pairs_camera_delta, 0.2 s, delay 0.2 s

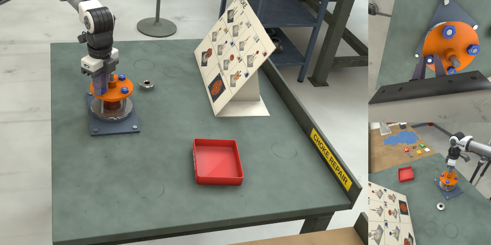R -248 -101 1326, -9 78 62, 54 -49 69, 21. Base. Camera 896, 10 -78 -62

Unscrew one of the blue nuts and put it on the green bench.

position x=+0 y=+0 z=+0 rotation rx=+5.1 ry=-42.6 rz=-34.0 grip=-21 | base forward=+0 left=+0 turn_left=+0.0
